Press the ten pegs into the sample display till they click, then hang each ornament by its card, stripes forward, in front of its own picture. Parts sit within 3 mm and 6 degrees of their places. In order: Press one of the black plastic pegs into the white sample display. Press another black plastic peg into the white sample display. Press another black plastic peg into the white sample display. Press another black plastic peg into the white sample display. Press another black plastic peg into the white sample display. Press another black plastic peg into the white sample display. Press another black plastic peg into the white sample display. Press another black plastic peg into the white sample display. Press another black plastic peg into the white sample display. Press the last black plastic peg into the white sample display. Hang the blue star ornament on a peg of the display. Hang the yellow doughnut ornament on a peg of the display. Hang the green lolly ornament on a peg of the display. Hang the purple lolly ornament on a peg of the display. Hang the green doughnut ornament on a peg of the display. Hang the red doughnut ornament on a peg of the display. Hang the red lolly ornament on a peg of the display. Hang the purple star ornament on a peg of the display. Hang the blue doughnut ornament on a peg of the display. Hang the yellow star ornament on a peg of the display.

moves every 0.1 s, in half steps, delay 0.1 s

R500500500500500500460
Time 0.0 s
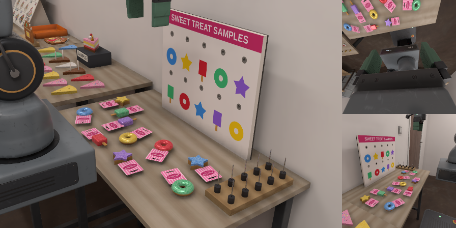C525 R486538455500600500558500418094e418472406

R505504497500500500460
R512512492500500500460
R524526486
R535540480500500500460
R546556473500500500460
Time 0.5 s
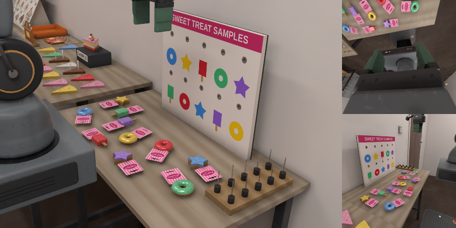C525 R490544452500600500558500418068e421472408

R555566468500500500464
R561574464
R561578464
R561580464
R561580464
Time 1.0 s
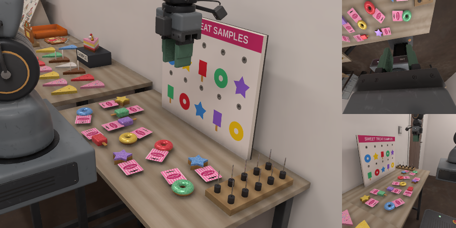C525 R506563443500600500558500418032e437473415

R558582465
R555582468
R555584468498502499500
R554586469
R553588471
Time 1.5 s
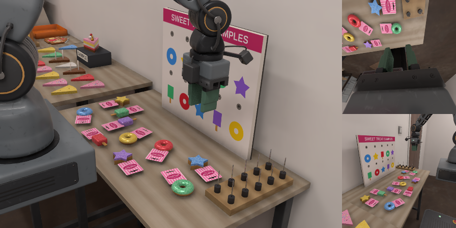C525 R520585434499600500557500418032e458480418

R547590474501500498500
R539586478
R530576483
R519556490
R511540493
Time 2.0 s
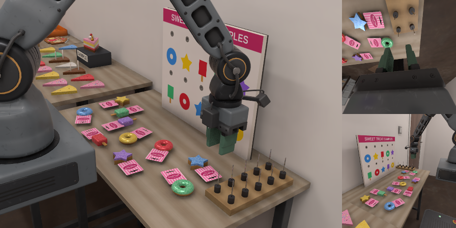C525 R529606429499600500557501418032e475492419

R505522497
R503508500
hold
hold
R500502500
R499510502
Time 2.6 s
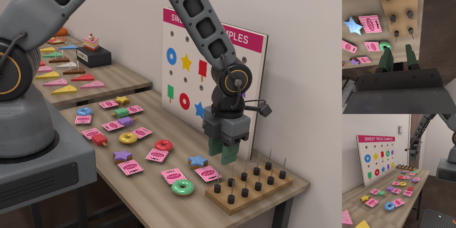C525 R530609428500600500557500418032e477494419

R499524504
R498544506
R496562507
R499570507
R499570504
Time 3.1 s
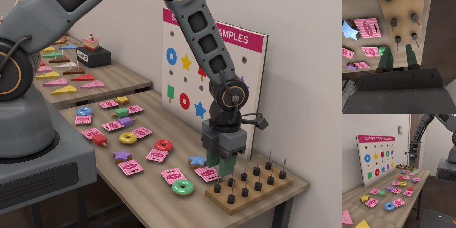C525 R530622430500600500557500418032e484501421

R499562502
R499546502
R499530502
R500516500
hold
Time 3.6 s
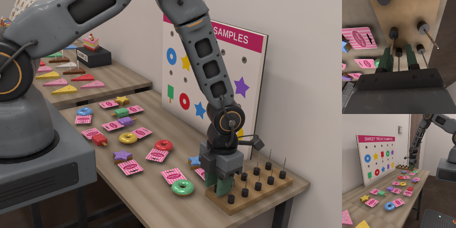C525 R530633430500600500557500418032e489509422

hold
R500498500500500500468
hold
R500500500
hold
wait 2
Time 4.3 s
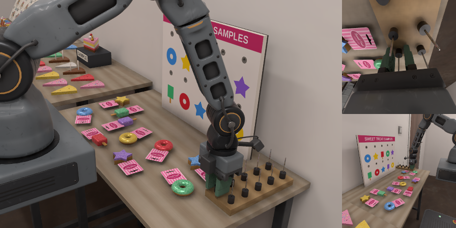C525 R530633430500600500557500418016e489509422

hold
hold
hold
R500494500
R500486500
R499474504500500497500
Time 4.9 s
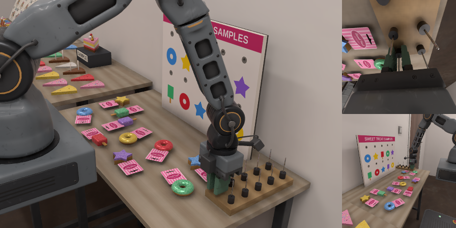C525 R530632430500600500557500418014e489508422

R495462512502500494500
R490448525506500487500
R484438538508500481500
R475434555510500475500
R470436568513500472500
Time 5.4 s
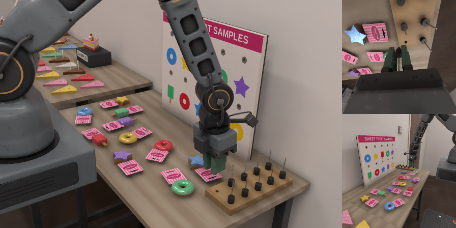C525 R526618438514599505557496418014e478495424

R465442577516500472500
R461446585517500470500
R463450586519500471500
R462452590523500472500
R459452593527498473500
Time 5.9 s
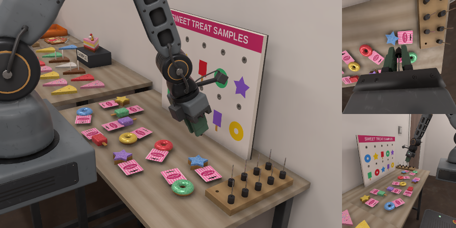C525 R517604460540589521555494417014e461484430

R458454598529494475500
R459456596529492475500
R458458595529492475500
R458456595529492475500
R459456596529492475500
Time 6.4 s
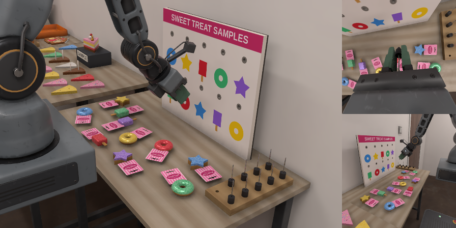C525 R506591485558569544559502419014e450481436

R461458597527492473500
R461458597526492472500
R461458597524494471500
R463458599524496471500
R465458598523498469500
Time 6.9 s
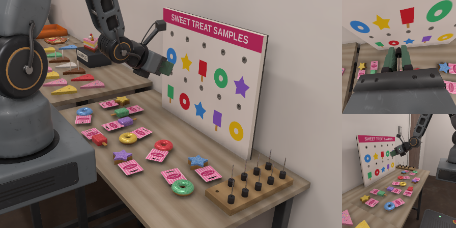C525 R496580511569540560564504423014e443484448

R470458599521500468500
R477460597520502470500
R484462598520506470500
R492468585518510476500
R501476571514510480500
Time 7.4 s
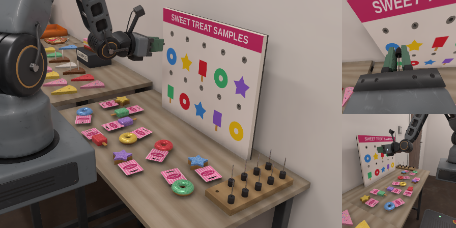C525 R490570537579509561561501421014e438494462

R508484550510508485500
R509490530505506491500
R506494515
R502498504501502498500
hold
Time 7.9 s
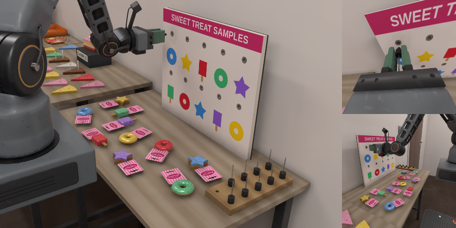C525 R492567545582500557557500418014e438499467

R501500498500500500500
R501500498
R505500507500498500500
R510502513
R516502516
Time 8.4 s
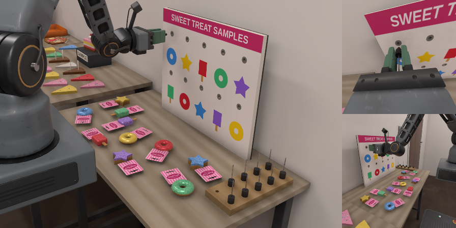C525 R493567546582500558558500418014e439500468

R520500514
R517500511
R512500510
R511500509
R512500507
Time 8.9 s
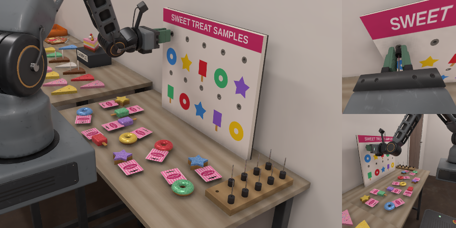C525 R497568549582500558558500418014e441502469

R514500509
R517500511
R517500514
R517500514
R514500511
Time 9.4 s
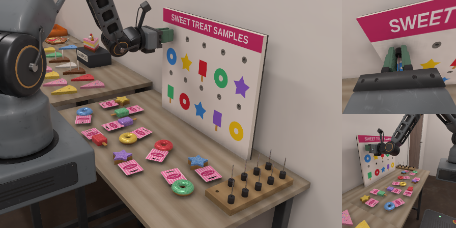C525 R499568550582500558558500418014e442503470

hold
hold
R506500505
R500500500500500500517
R498500499
hold
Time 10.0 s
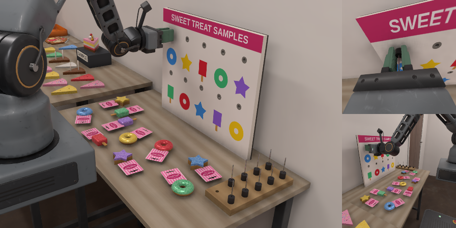C525 R499568550582500558558500418014e442503469

hold
hold
hold
hold
R491498495
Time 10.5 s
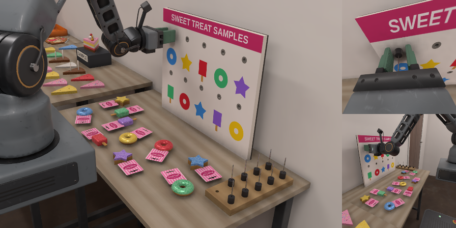C525 R499568550582500557557500418031e442503469

R480498486
R466500472499496502500
R455502460498494506500
R448504444495492509500
R449508430491488514500
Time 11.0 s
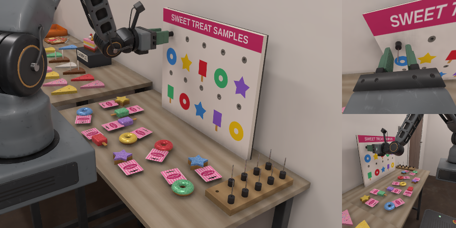C525 R490568543580503560560500420031e437496465

R462514414489486520500
R477518403485486524500
R499524398483492527500
R514526395479496529500
R528528396479500529500
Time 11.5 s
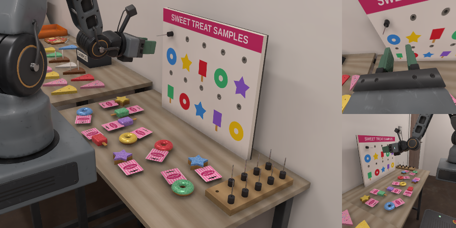C525 R484572519571526566568504426031e437483448

R536528397479504529500
R543530398476506529500
R546530398474508528500
R549530400474510525500
R550530401472510524500
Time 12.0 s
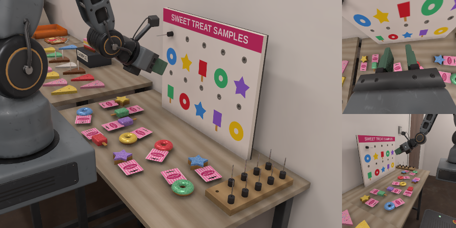C525 R494580492562556555563505423031e440477432

R553530404471510523500
R556530404471510523500
R558530405470510524500
R554528410472510524500
R540522432479506519500
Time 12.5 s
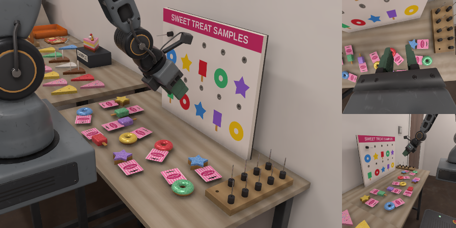C525 R508588467551580532556497417031e446476425

R530516455487502513500
R524512465490502510500
R522512467491502508500
R522512467492502509500
R526516459490500512500
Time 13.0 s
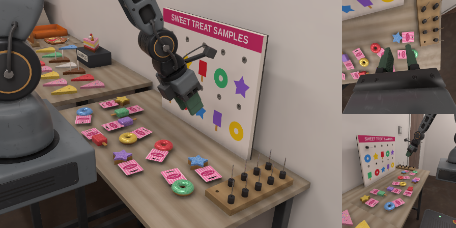C525 R515592455542588521555494416031e451478423

R538524438488498521500
R551532420487498525500
R554536415486500527500
R552540418486500527500
R551546423486498527500
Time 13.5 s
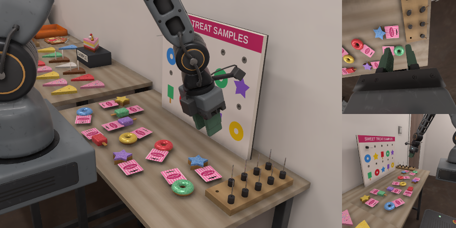C525 R526599437523597511556496417031e466485419

R546550429487498525500
R537548442489500522500
R528542456490500518500
R519532471493500512500
R510524485495500506500
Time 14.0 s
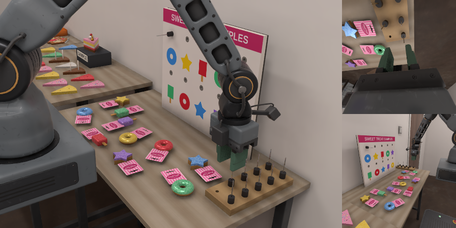C525 R536611421502600502557501418031e481497415

hold
hold
hold
R500500500
hold
R500510500
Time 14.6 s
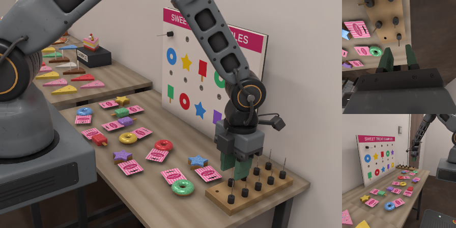C525 R537614420500600500557500418031e482499415

R500526500
R500548500
R500566500
R500570500
R500562500
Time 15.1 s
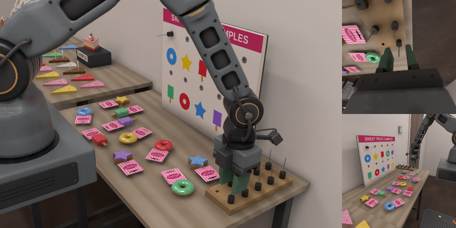C525 R537627420500600500557500418031e489507416

R500542500
R500524500
hold
R500502500
R500500500500500500468
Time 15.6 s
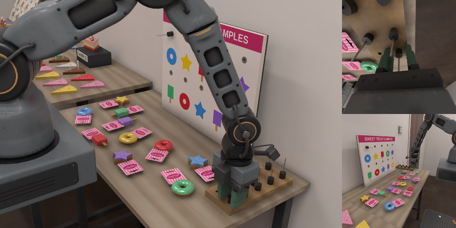C525 R537633420500600500557500418031e491511416

hold
hold
hold
hold
hold
hold
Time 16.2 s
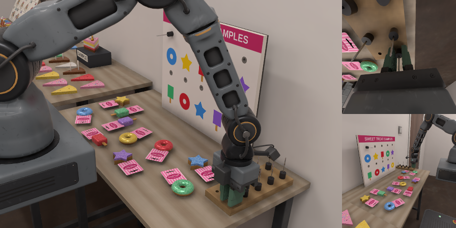C525 R537633420500600500557500418015e491512416

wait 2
R500494500
R500490500
R497480503500500497500
R495470509501500496500
R489456522502500491500
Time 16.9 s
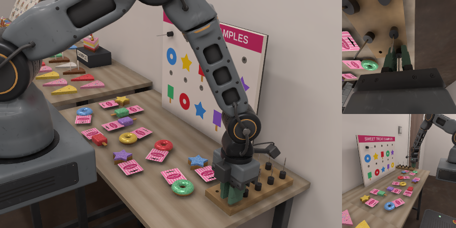C525 R536630421501600500557499418014e489508416

R482452537504500485500
R474452556507500479500
R468456570509500476500
R462462580510502472500
R457470586514502470500
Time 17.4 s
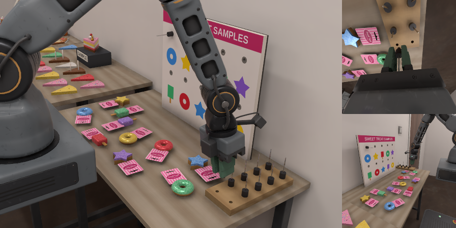C525 R530618434519598506556494418014e478495423

R457478589517502470500
R459480593517500470500
R457480599523498469500
R453482604527498470500
R452484605529496472500
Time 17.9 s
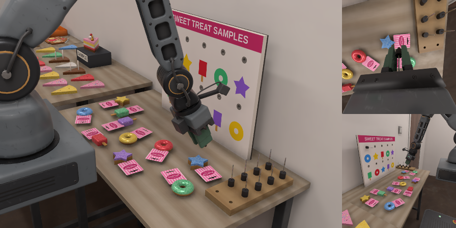C525 R519612459545587521554492416014e467490435

R455484605529494472500
R453486607529494472500
R453486607527494473500
R453488607527492473500
R453486607526492472500
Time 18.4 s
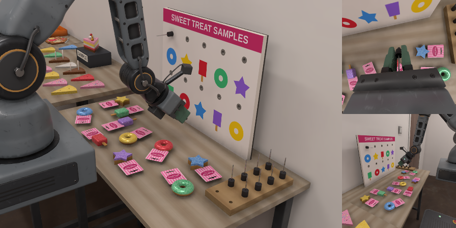C525 R507608487563565542556499417014e459495452

R456488606526492472500
R458488608526492472500
R458488608524494471500
R459486609524494471500
R466488607523496469500
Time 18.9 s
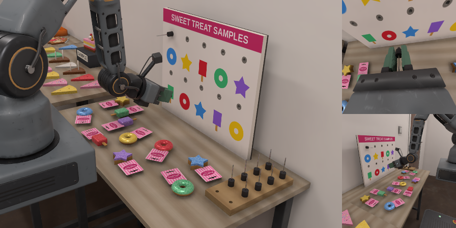C525 R495604516574535558561502421014e449506470

R475488606523500469500
R484490601520504473500
R494492589518506476500
R503494565512506482500
R508496540507504488500
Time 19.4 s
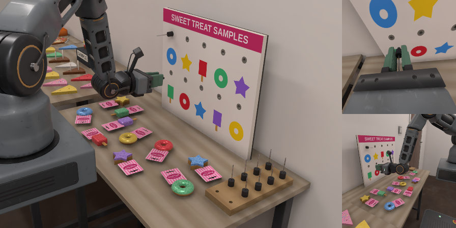C525 R491602542580505559559501419014e442522481

R508496519504502493500
R505498507
hold
hold
R507500504
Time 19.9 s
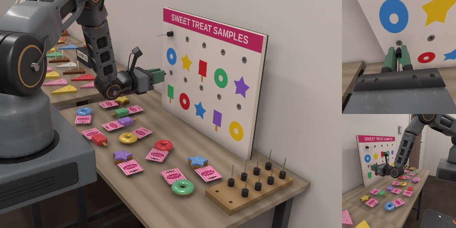C525 R492601546581500558558500419014e442525481

R514500509
R517500511
R514500511
R512500510
R511500509
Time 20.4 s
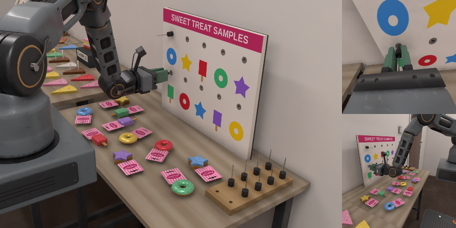C525 R495601548581500558558500419014e444526481

R511500506
R512500507
R514500509
R515500513
R515500513
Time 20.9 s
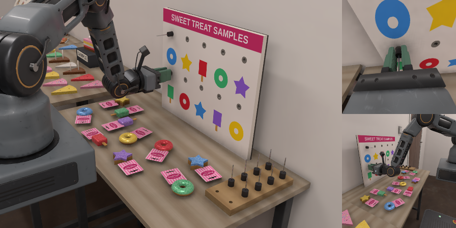C525 R498601550581500558558500419014e445527482

R517500514
R514500511
hold
hold
R505500504
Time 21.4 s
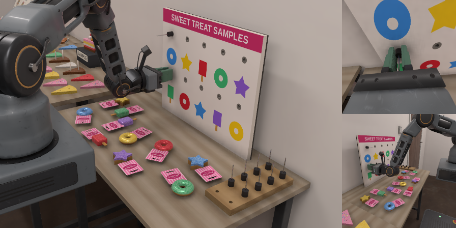C525 R499601550581500558558500419014e446528482

R500500500500500500517
R498500499
hold
hold
hold
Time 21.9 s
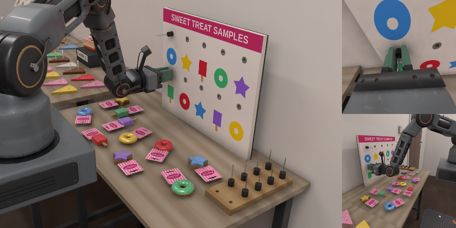C525 R499601550581500558558500419021e446528481

hold
hold
hold
hold
R491500495
R482500488
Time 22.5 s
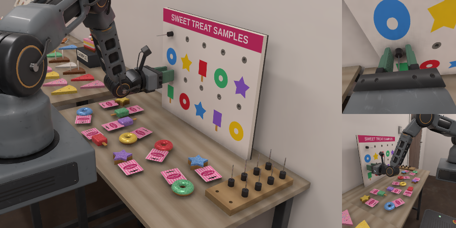C525 R498601550582500558558500418031e445527481

R468500476500498503500
R457500464498496506500
R450500448494492511500
R450500438490490515500
R463500425486490520500
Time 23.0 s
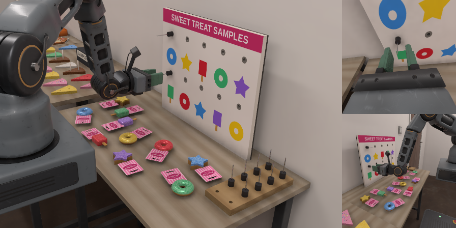C525 R487601539578508562562501422031e441518479

R476502416482490524500
R497502407481492529500
R515502403480498530500
R532500402477502531500
R541500404476504529500
